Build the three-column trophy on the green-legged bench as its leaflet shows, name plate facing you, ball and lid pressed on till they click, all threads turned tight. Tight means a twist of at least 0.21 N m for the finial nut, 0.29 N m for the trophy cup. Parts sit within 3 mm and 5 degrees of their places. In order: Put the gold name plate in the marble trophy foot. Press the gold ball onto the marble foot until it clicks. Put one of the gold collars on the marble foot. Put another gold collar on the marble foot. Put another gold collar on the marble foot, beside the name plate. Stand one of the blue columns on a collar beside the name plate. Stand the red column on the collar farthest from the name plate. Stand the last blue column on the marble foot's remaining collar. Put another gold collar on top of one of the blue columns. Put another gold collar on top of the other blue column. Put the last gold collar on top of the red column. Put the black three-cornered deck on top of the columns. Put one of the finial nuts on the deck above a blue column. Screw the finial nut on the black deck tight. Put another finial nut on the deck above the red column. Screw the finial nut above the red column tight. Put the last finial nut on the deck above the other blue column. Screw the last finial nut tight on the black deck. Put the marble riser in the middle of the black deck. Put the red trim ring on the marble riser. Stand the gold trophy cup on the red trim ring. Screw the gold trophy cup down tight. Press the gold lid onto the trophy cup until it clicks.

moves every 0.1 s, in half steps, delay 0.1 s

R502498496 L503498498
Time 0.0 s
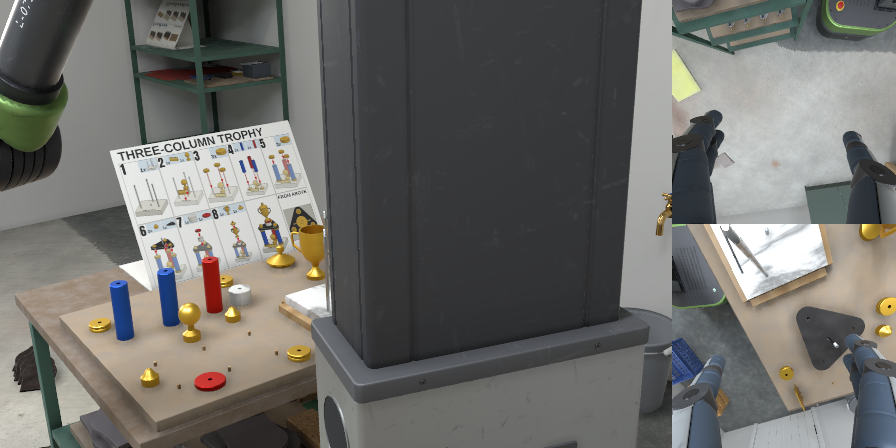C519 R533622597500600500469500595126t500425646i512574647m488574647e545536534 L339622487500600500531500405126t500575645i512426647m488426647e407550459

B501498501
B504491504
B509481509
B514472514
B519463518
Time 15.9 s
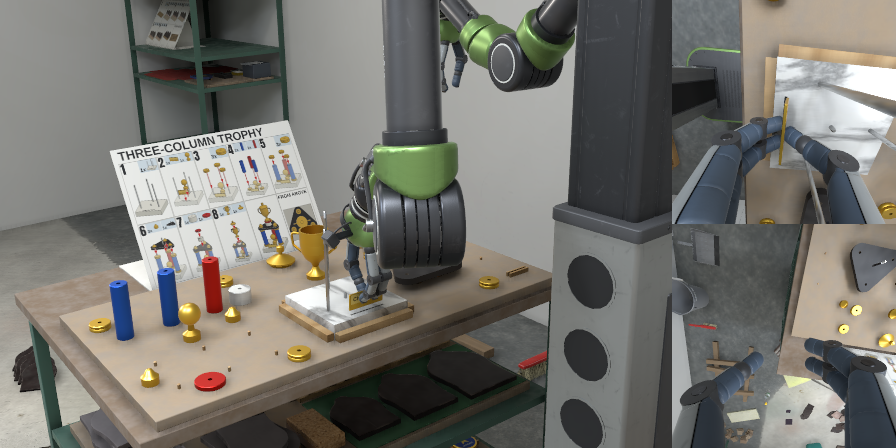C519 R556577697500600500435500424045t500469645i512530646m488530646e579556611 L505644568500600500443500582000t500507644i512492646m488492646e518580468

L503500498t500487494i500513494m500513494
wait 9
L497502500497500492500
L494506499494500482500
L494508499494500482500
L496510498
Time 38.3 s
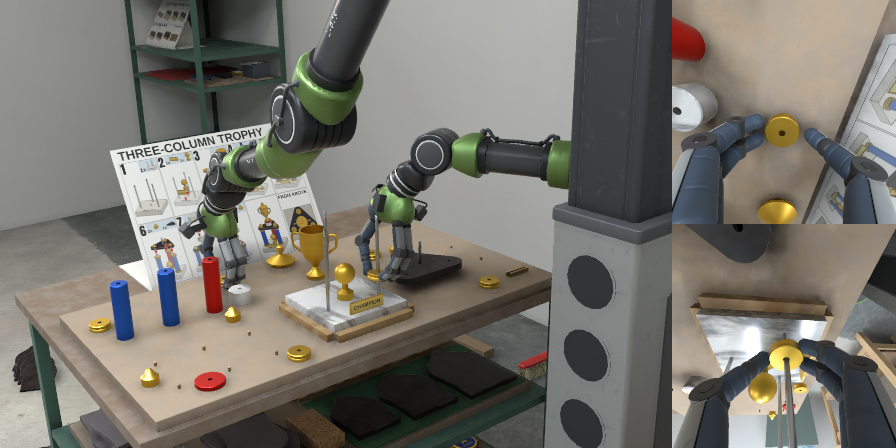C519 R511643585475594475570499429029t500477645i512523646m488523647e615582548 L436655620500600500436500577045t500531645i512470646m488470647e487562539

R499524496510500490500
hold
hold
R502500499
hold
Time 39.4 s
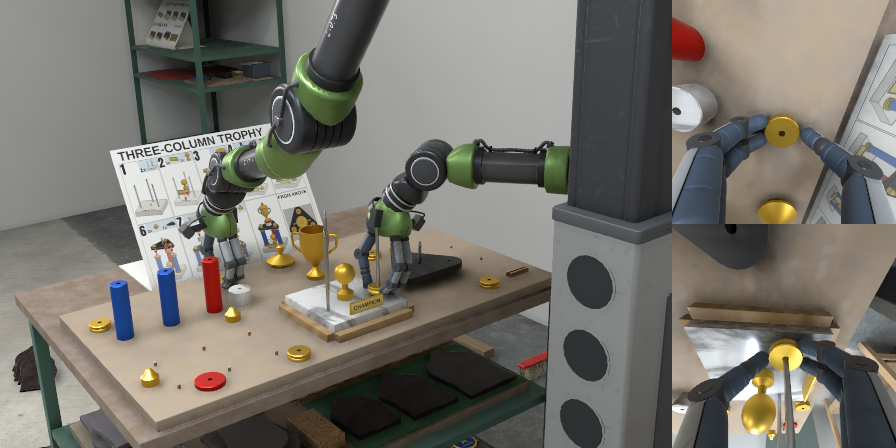C519 R511647585480596480570500429032t500475645i512524646m488524647e613582549 L436655620500600500436500577036t500527645i512474646m488475647e487562539

Rt500496500i500504500m500504500 Lt500495500i500504500m500505500
Rt500495500i500506500m500505500 Lt500499500i500501500m500501500
Ri500506500 Lt500495498i500504499m500504498
Ri500504500 Lt500490496i500508497m500508497
Ri500501500 Lt500487496i500510497m500510497
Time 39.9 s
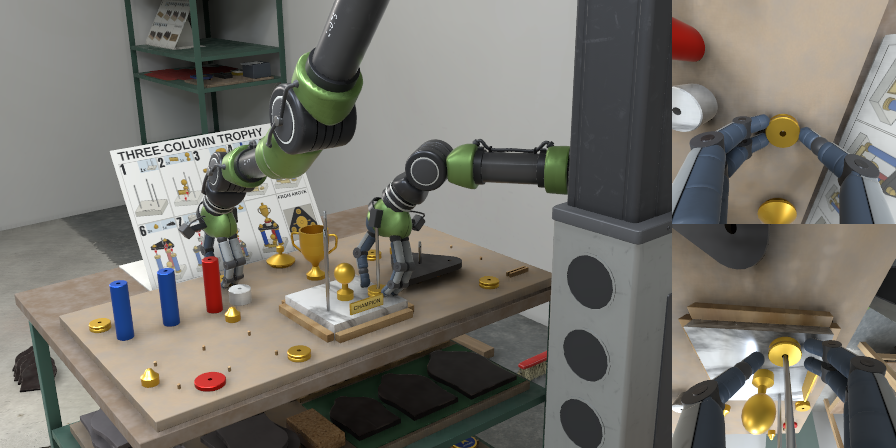C519 R511647585480596480570500429044t500469645i512531646m488530647e613582549 L436655620500600500436500577030t500524645i512476647m488477646e487562539

R500496497 L502494499
R500474497 L503478498m500510497
R504452499 L510458493500496500500
R518434512503502498500 L533434481500484500500
R532432531505504494500 L560414467500470500500
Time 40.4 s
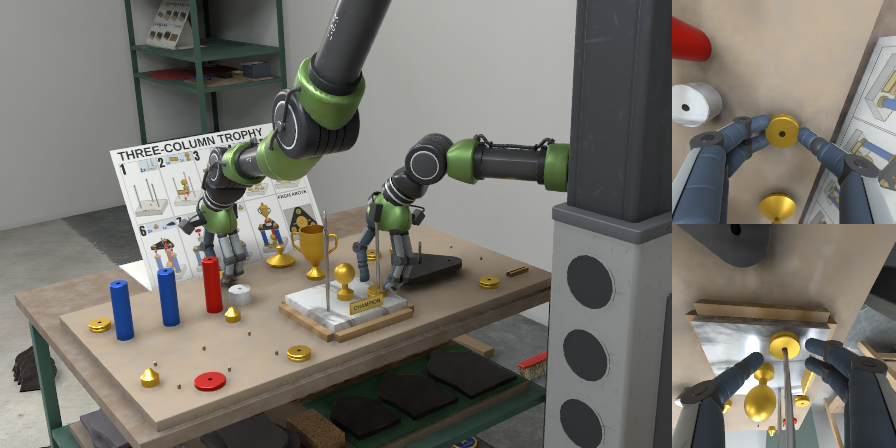C519 R511643585480596480570500429045t500469645i512531646m488530647e614582549 L437652620500600500435500576029t500523645i512477646m488477646e489563537

R532454568510506490500 L583400455500460500500
R520482604511508487500 L595392447500452500500
R500506630512510486500 L601390445498448501500
R488518644512512486500 L602390444497448500500
R481522649512512486500 L602390444497446500500
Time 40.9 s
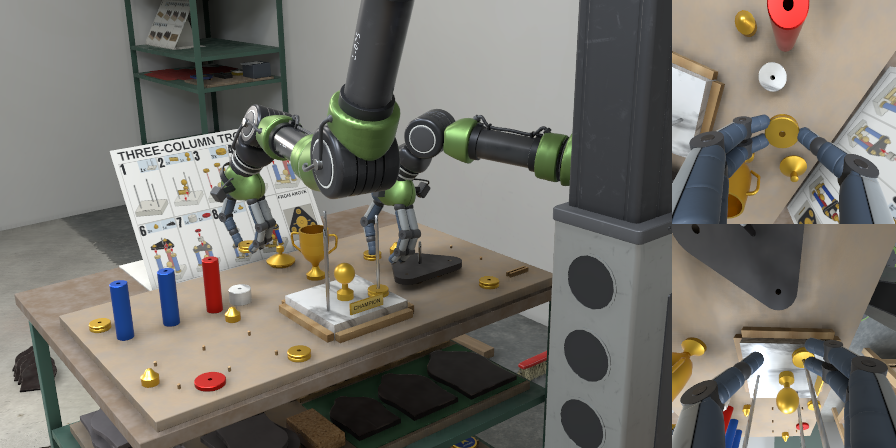C519 R515638601485598486567499426045t500469645i512531646m488530647e610582550 L453633611500600501417499556029t500523645i512477646m488477646e501574523

R481524649512512486500 L604390442499446498500
R480524647512510486500 L606392441499446498500
R481524644514510485500 L608396442499446498500
R484530642514510485500 L614412443499448498500
R490536633513510488500 L615434447499450498500
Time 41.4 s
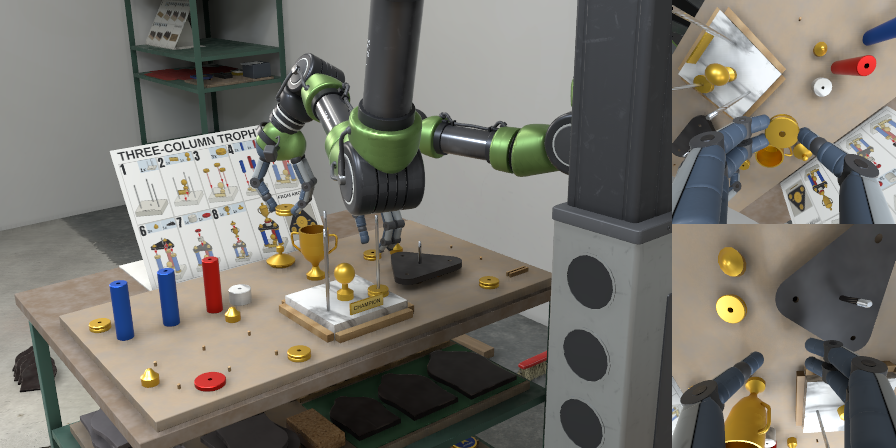C519 R511643630494600494561499421045t500469645i512531646m488530647e594581563 L472612600500600501403500524029t500523645i512477646m488477646e510578515

R496544604510508490500 L596474458497460500500
R499546570508506494500 L571506471497470500500
R501536536 L542520482
R501520514
hold
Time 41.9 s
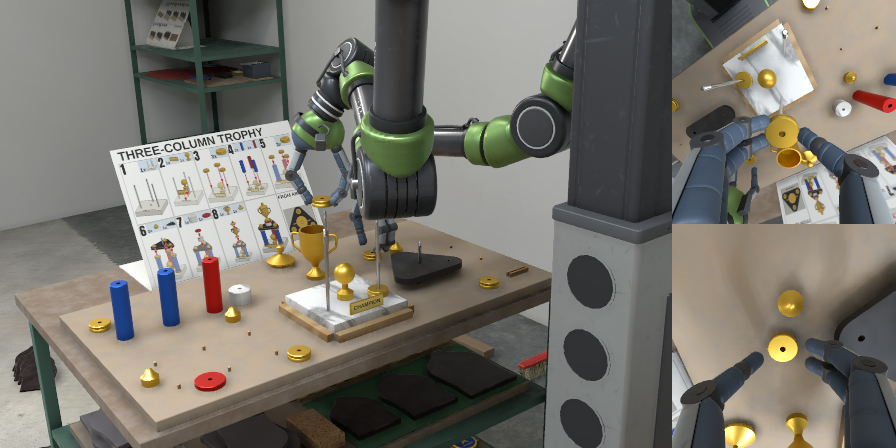C519 R511651648500600499557499418045t500469645i512531646m488530647e582576576 L488609593500600500400500501029t500523645i512477646m488477646e515580511

hold
hold
hold
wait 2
R502514499 L500504497500500497500
R500526500 L500512497
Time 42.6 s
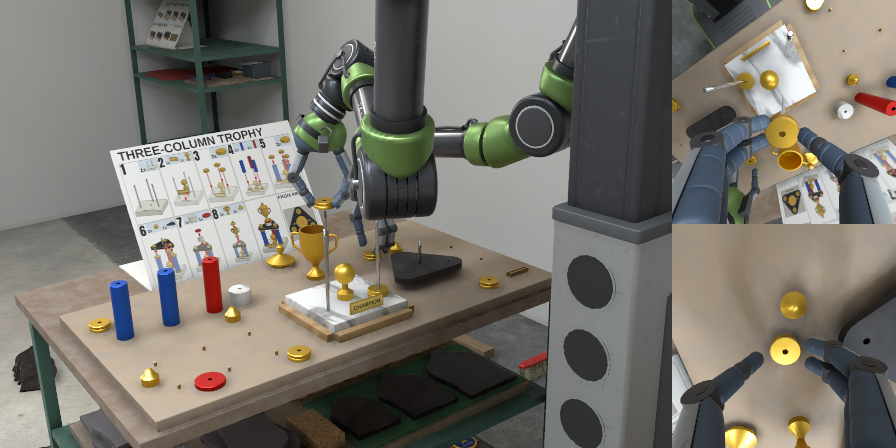C519 R511651648500600500557500418045t500469645i512531646m488530647e582576576 L488609593500600500400500501029t500523645i512477646m488477646e515580511

R500528500 L500518497
L500522497502498499500
L500526497510492500500
L501530494517484500500
Rt500499500 L501534494524478502500
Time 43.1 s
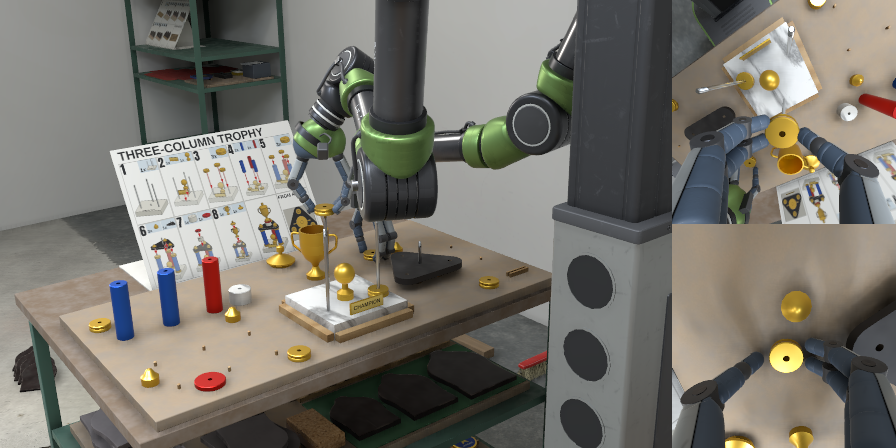C519 R510655648500600500557500418045t500469645i512531646m488531647e581575577 L488613593501600501400501499029t500523645i512477646m488477646e515580510

L501536494527474503500
L501540494528474505500
Rt500499500 L503542493529472506500
L504544495527470507500
L502548496525468507500
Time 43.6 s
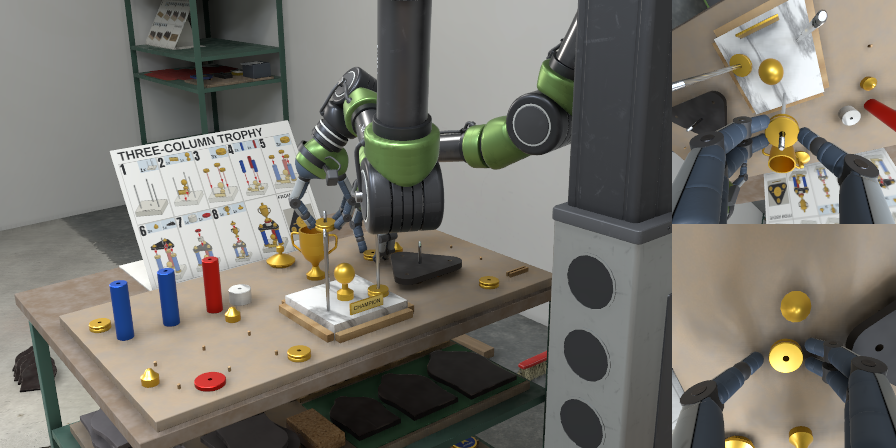C519 R511655648500600500557500418045t500469645i512531646m488530647e581575577 L488620592498598518401501484029t500523645i512477646m488477646e516581501

L502552496523466508500
L502558496522468506500
L503572498517474507500
Rm500501500 L502590499514482505500
L502600499505490504500
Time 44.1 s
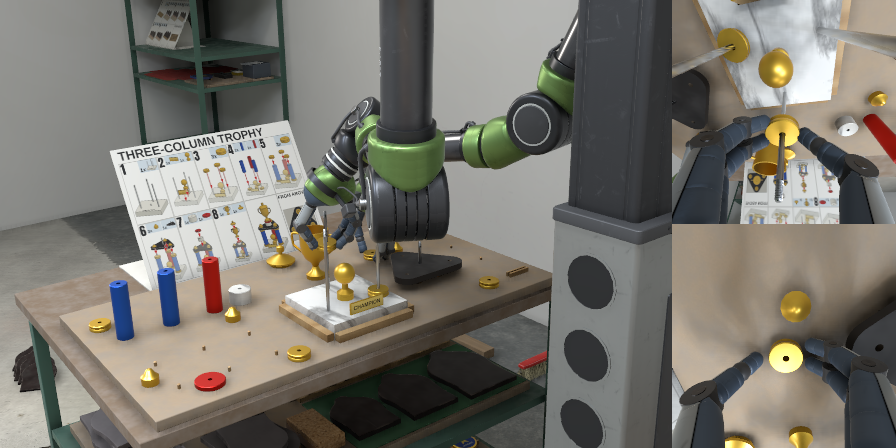C519 R511655648500600500557500418045t500468645i512531646m488530647e581575577 L488632592487594532408500462029t500523645i512477646m488477646e517582495

L500598500497494500500
L501574502490498497500
L500548503485500493500
Ri500499500
hold
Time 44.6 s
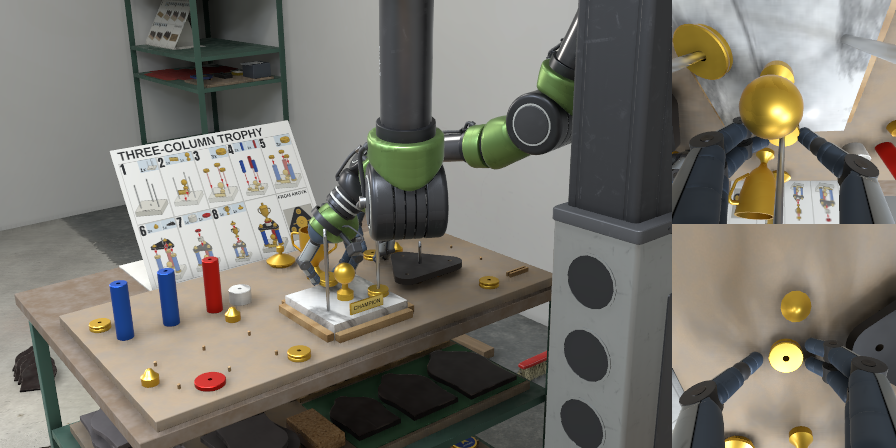C519 R510655648500600500557500418046t500468645i512531646m488531647e581575577 L488646592487595529409500459029t500523645i512477646m488478646e517582498

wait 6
R499500498
hold
Rt500500501i500499501
hold
hold
Ri500499500
Rt500505500i500494500m500496500 L500498500500500500500t500492497i500507498m500508498
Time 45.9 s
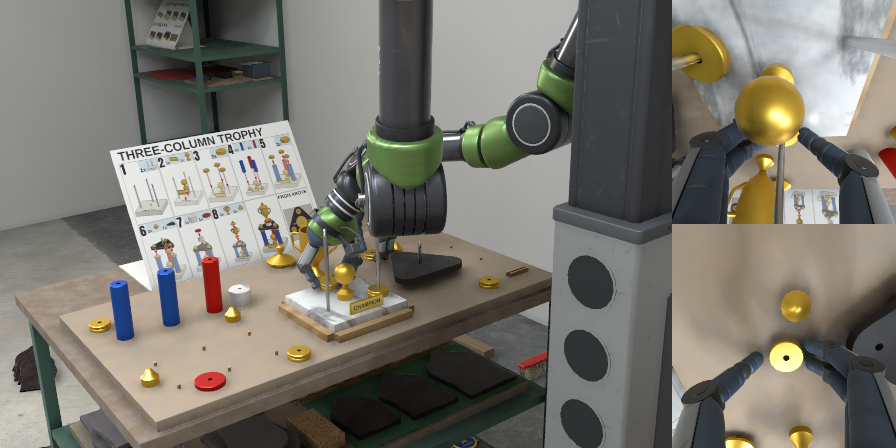C519 R510655648500600500557500418045t500469646i512531647m488531647e581575577 L488648592488596526409500459029t500523645i512477646m488478646e517582500

Rt500506499m500495500 Lt500497499i500503499m500503499
Rt500506499i500494499 Lt500501500i500499500m500499500
R502502499t500506499i500493499m500495500 Lt500502500i500498500m500498500
Rt500505500m500495500 Lt500503500i500497500m500497500
Rt500504500m500495500 Lt500504500i500496500m500496500
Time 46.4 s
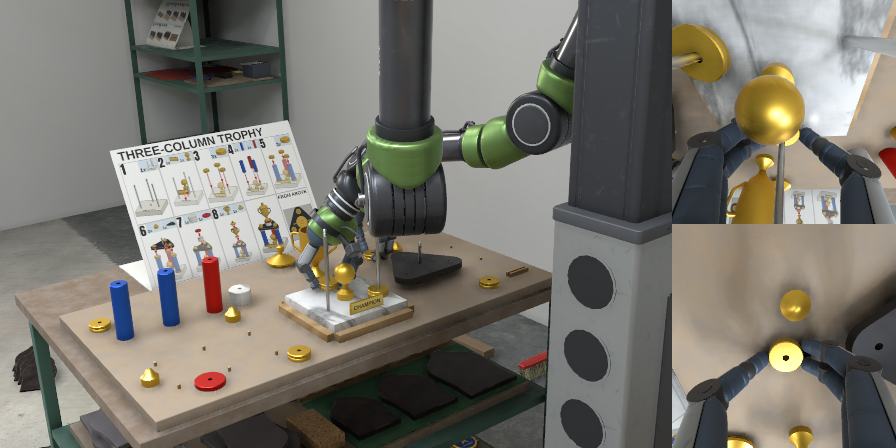C519 R510655648500600500557500418033t500476645i512527647m488525647e581575577 L488647592488596526409500459034t500525645i512474646m488475646e517582500

Rt500499500m500501500 Lt500506500i500495500m500495500
Rt500502499i500498499m500497499
Rt500507498i500494498m500494498 L502500499m500497500
Rt500513496i500491497m500490497
Rt500513496i500490498 L502496499t500501501i500500501
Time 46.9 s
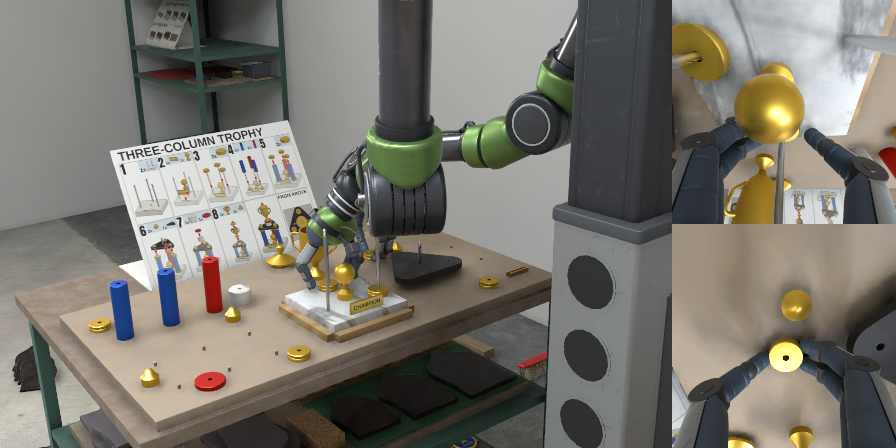C519 R510655648500600500557500418030t500477645i512525646m488523646e581575577 L488648592488596526409500459044t500531645i512470646m488470646e517582500

Rm500491498 L502478499
L500456497
L502438499
L500428503
L494422516496496501500
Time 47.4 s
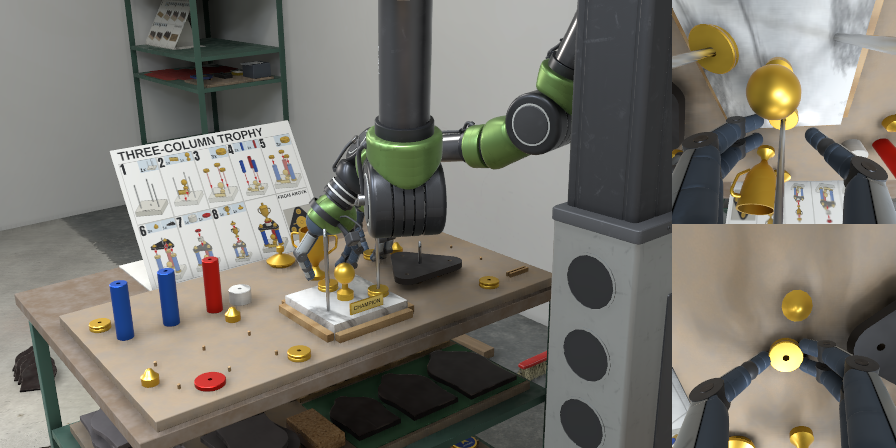C519 R510655648500600500557500418029t500478645i512524646m488523646e581575577 L488641592488596526409500459045t500532646i512470647m488470646e517582499

R500498497 L483420532493494500500
R501482494 L454424543487490499500
R499464488500498500500 L423432543485490496500
R493440463500494500500 L390450525484492494500
R490424431500490500500 L370466500485494493500
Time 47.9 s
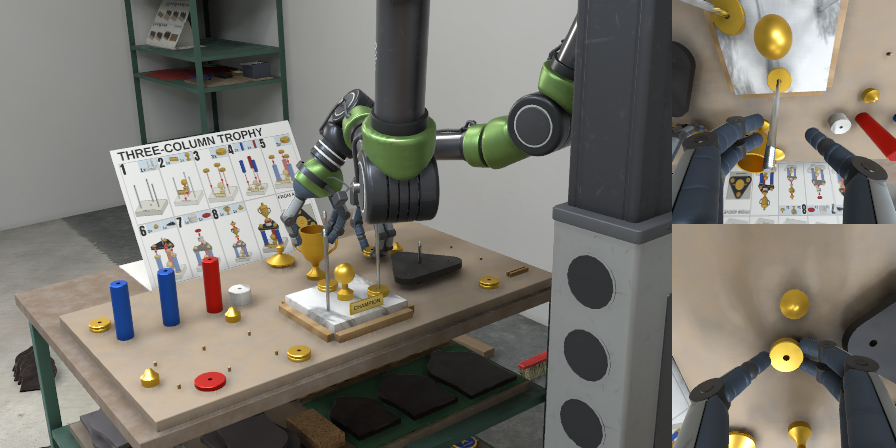C519 R510653647500600500558500418029t500478645i512525647m488523646e582575576 L481627599488597519411498455045t500532646i512470647m488470646e515580509

R483414401500486500500 L360482470488498494500
R481408385500482500500 L359490448491500494500
R481406378500482500500 L363494433492502496500
R482408375500480500500 L365496429492502496500
R482410375500480500500 L367498428492504496500
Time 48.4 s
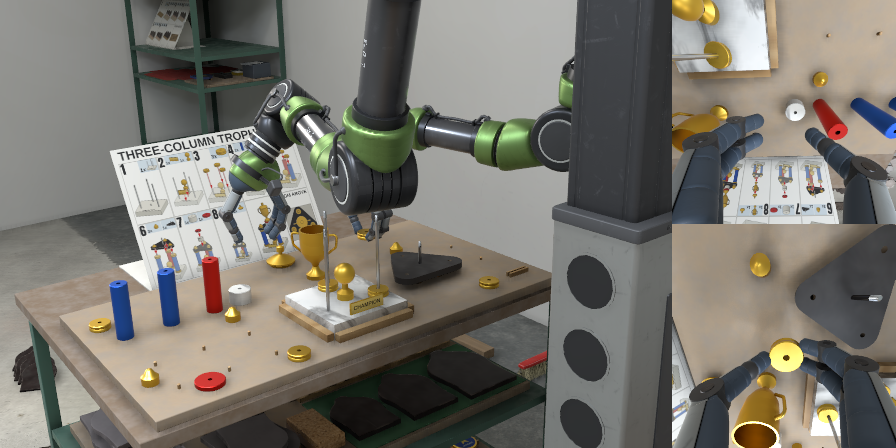C519 R507636629500600501565501424029t500478645i512525647m488523646e588579566 L454624593493599512411499454045t500532646i512470647m488470646e507578515

R480410376500480500500 L367500428492504496500
R482410375499480498500 L367500428492504496500
R482412375499482498500 L367500428490502497500
R481414374499482498500 L369500427490502497500
R477418372497480500500 L369500427490502497500
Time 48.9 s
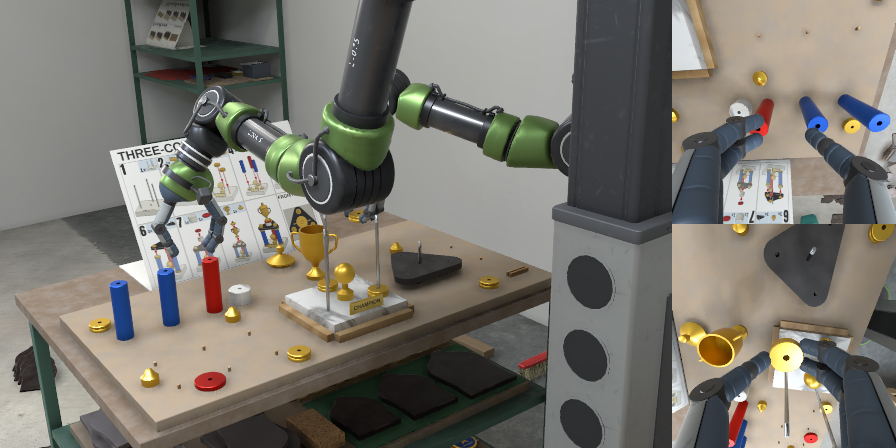C519 R503619605500600501575501433029t500478645i512525647m488523646e593581559 L428624579497600506410500456045t500532646i512470647m488470646e499577514

R467430369497478500500 L371504427492504496500
R456442367497478500500 L379510432492502496500
R445458369497480500500 L403520447
R440474376497480500500 L432528460494502499500
R450498403499484498500 L462524478
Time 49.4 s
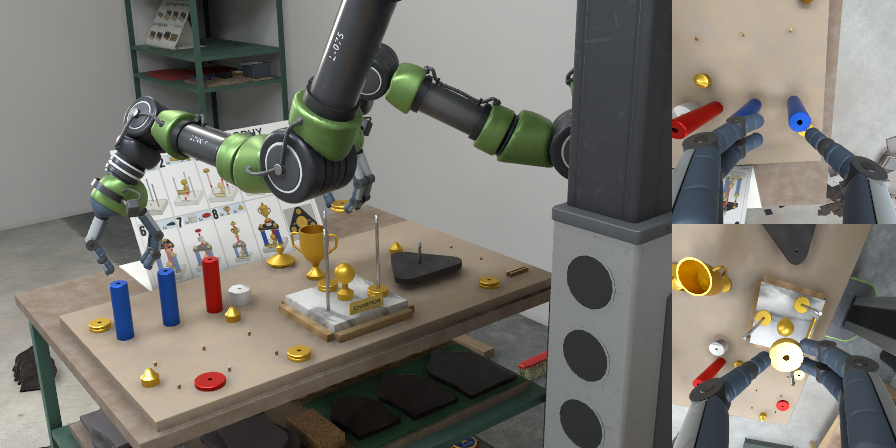C519 R493607578500600500584500445029t500478645i512525647m488523646e588580555 L403627566500600501409501458045t500532646i512470647m488470646e485572517

R464518432500488500500 L485514489
R483522463
hold
R501506494
R502502499498500501500
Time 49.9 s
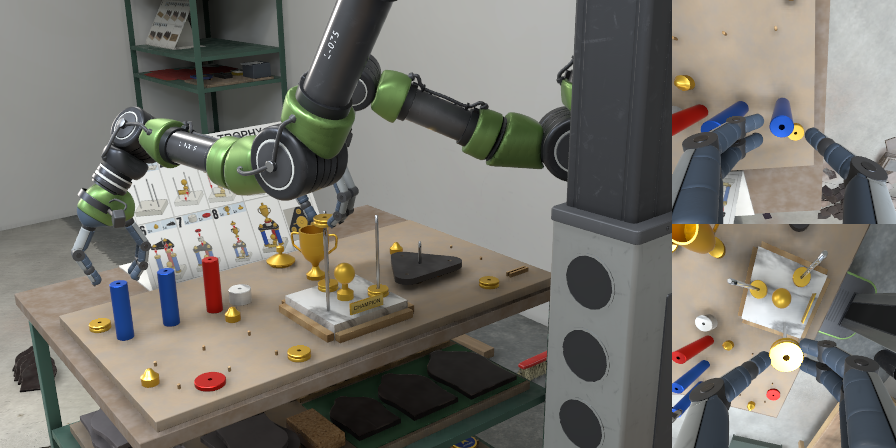C519 R488609569500600500586500450029t500478645i512525647m488523646e586580554 L401629565500600500409500458045t500532646i512470647m488470646e483571517

R502500499 L502498499
hold
hold
hold
hold
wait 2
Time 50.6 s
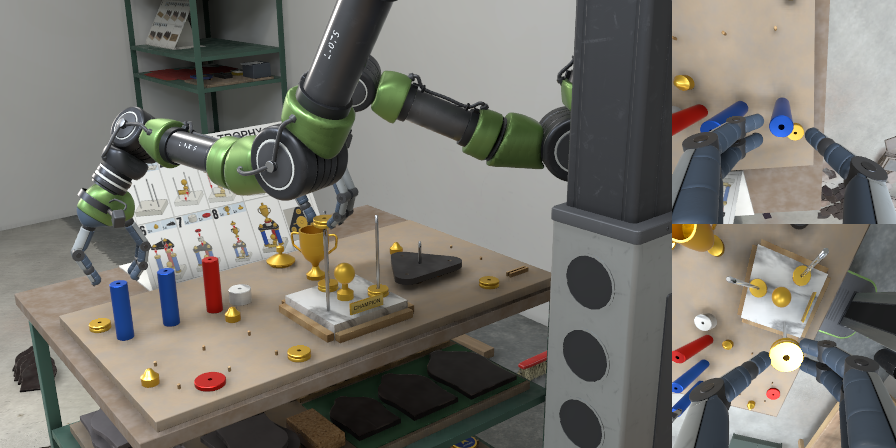C519 R488609569500600500586500450029t500478645i512525647m488523646e586580554 L401629565500600500409500458045t500532646i512470647m488470646e483571517

R504498499
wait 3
R503498500
hold
R503498500
hold
Lt500496500i500503500m500503500
R503502500502500499500 L503508500t500496499i500503499m500502500
R502508499500500497500 L503518500t500497500i500503500m500502500
R500516500 L503528500t500496499i500503500m500503500
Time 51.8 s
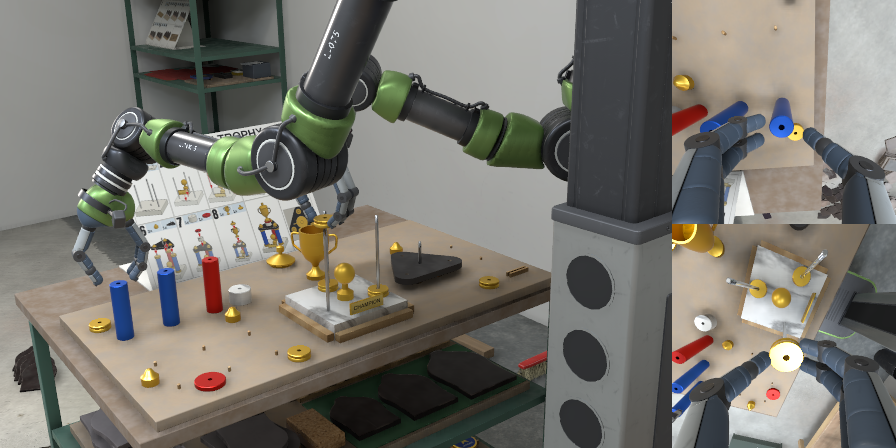C519 R488610569500600500586500450029t500478645i512525647m488523646e586580554 L401630565500600500409500458040t500529645i512472646m488471646e483571517

R500522500497500500500 L503532500t500499500i500501500m500502500
R503528500491500504500 L504534499m500501500
R504532502484500509500 L506532501
R507540503476500515500 L506522501
R508546504471502518500
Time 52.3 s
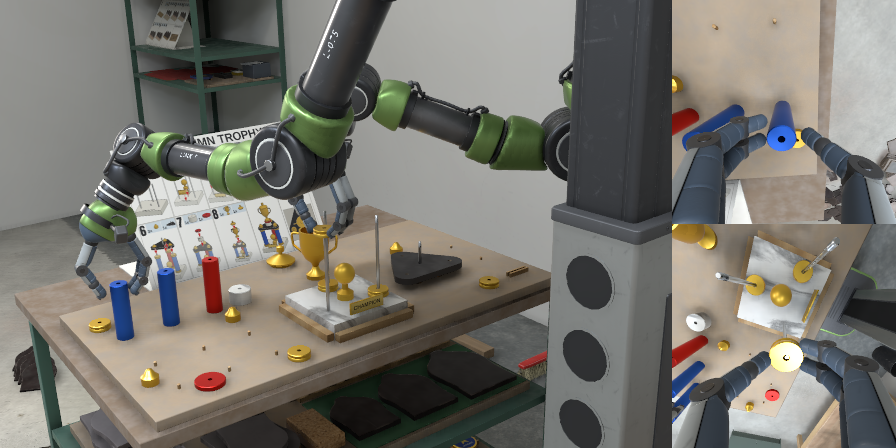C519 R488615569498600493587498450029t500478645i512525647m488523646e588580554 L401637565500600500409500458037t500527645i512474646m488473646e483571517

R508550504468502521500 L503504500
R506552505468502521500
R506560505468500521500t500511497i500490497m500490497
R506572505471500518500 L502498499
R505590504478500514500
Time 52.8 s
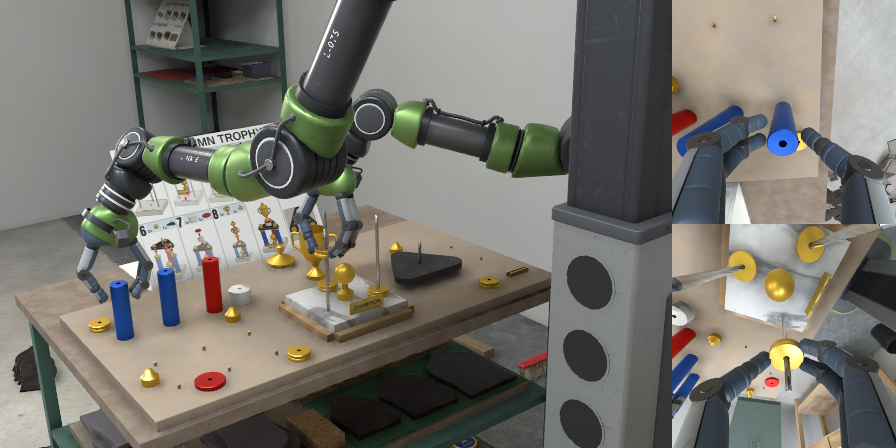C519 R488624569486596475586499450029t500478645i512525646m488523647e594581555 L401638565500600500409500458037t500527645i512474646m488473646e483571517

R506604501
R504606499498502504500
R504600499506502498500
R503576498514500495500
R503548498516500491500
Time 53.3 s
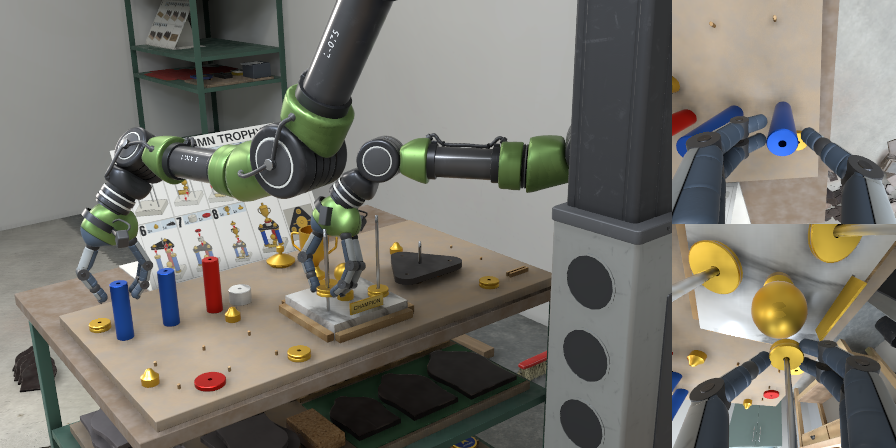C519 R488643570482593469586499449029t500478645i512525646m488523647e597582555 L401638565500600500409500458037t500527645i512474646m488473646e483571517

R503524498
R502510499508500497500
hold
hold
hold
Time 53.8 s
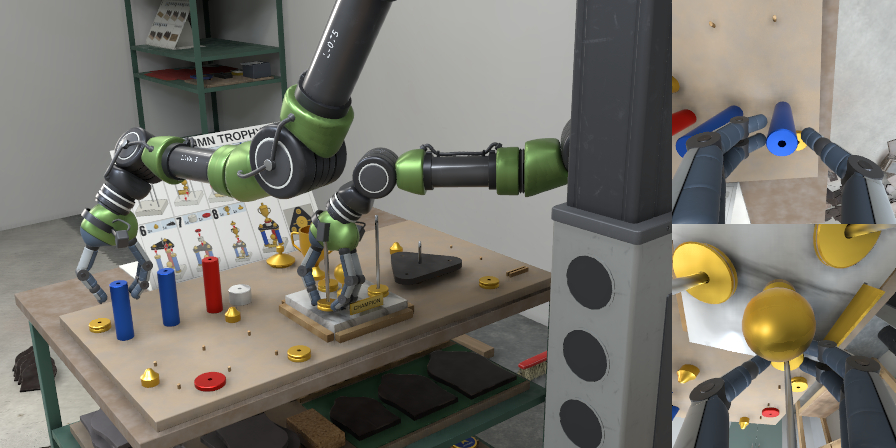C519 R488647569486596475586500449029t500478645i512525646m488523646e595581555 L401638565500600500409500458037t500527645i512474646m488473646e483571517

Rt500509497i500492498m500492497 Lt500497500i500503500m500503500
Rt500503499i500497499m500497499 Lt500495500i500505500m500505500
Rt500499500i500501500m500501500
Rt500498500i500502500m500502500 Lt500495500i500505500m500504500
Rt500497500i500503500m500503500 Lt500495500i500505500m500504500
Rt500496500i500504500m500504500 Li500505500m500504500
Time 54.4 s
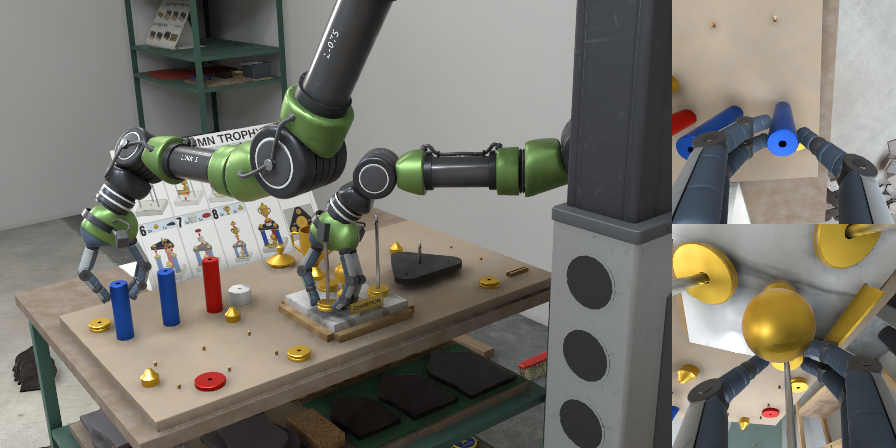C519 R488647569486596475586500449033t500476645i512527646m488525646e595581555 L401638565500600500409500458026t500522645i512479646m488479646e483571517

Rt500494500i500506500m500505500 Lt500501500i500499500m500504500
Lt500501500i500499500m500505500
Rt500496500 Lt500496499i500503499m500501500
Ri500500501 Lt500490497i500507498m500503498
R504496499i500498500 L502496499i500507498
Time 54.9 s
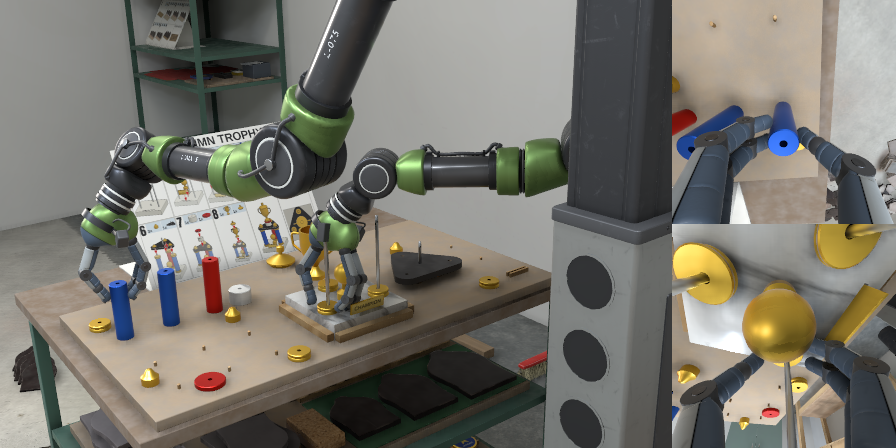C519 R488647569485596475586500449045t500469645i512532646m488530647e595581555 L401638565500600500409500458023t500521646i512480647m488482647e483571517

R504476499i500498500 L502484499t500491497i500507498m500506498
R504452499 L503466500i500508498m500507498
R510418507503502498500 L504450499
R521396519505504494500 L507438500
R553400536510514490500 L530430498500506500500
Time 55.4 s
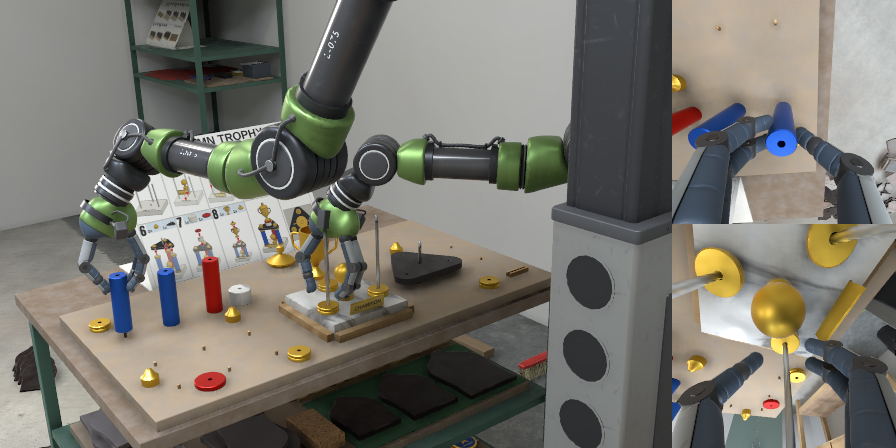C519 R489640570486596476586500449045t500468645i512531646m488531647e596582555 L401633565500600500409500458021t500519645i512480647m488481646e483571517

R585422550513524488500 L559428500500512500500
R612458560515532489500 L596428500500520500500
R625488568515536489500 L620430500500526500500t500491497i500509497m500508498
R628514575513536491500 L637432502500530500500t500489496i500510496m500509497
R626530579511532492500 L640434503499532498500t500488496i500511496
